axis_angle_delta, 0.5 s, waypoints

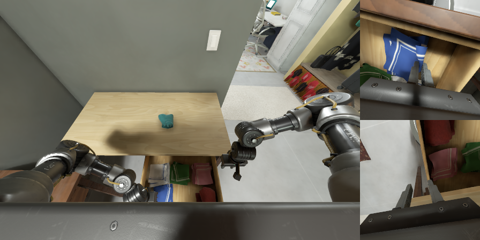R 328 -257 831, 0 0 -100, 0 100 0, 40. L 191 154 695, 3 -19 -98, 0 98 -19, 9. Base. Head 0 52. Camera 124 1 1504, 61 0 -79, 0 -100 0

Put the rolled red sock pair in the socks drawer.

right position: 0.0 0.0 0.0; rotation: 0.31 -0.95 -0.09 0.9
left position: -0.2 1.6 -0.6; rotation: 1.00 0.02 0.01 1.6; gripper: 0.8
base: 0.0 0.0 0.0
